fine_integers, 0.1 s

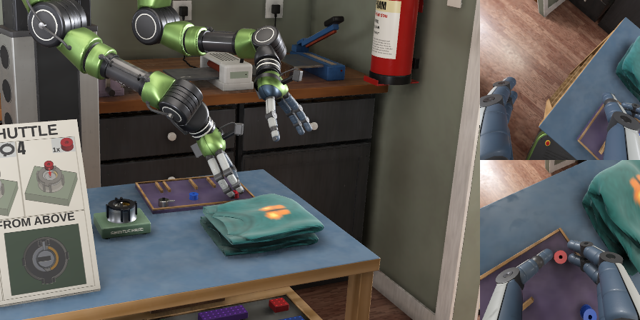R 585 132 889, 53 23 -82, 66 -72 22, 22, tips 0 -20 145, 12 20 147, -12 20 147. L 545 321 984, 53 11 -84, 36 -93 10, 126, tips 0 75 145, 12 -74 147, -12 -74 147. Base. Camera 1860 -840 1497, -75 58 -32, 60 80 3
58528,13225,88869,-27463,-11733,-9443,2215,0,-1966,14490,1151,1961,14669,-1151,1957,14655,54517,32064,98352,-29493,-6009,-8808,12610,0,7519,14543,1152,-7408,14653,-1151,-7408,14653,0,0,0

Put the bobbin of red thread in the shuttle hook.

58502,13145,88684,-27492,-11752,-9424,1335,0,-1561,14599,1152,1461,14669,-1152,1457,14655,54516,32066,98359,-29496,-6010,-8799,12610,0,7520,14542,1152,-7410,14652,-1152,-7410,14652,0,-4,-1
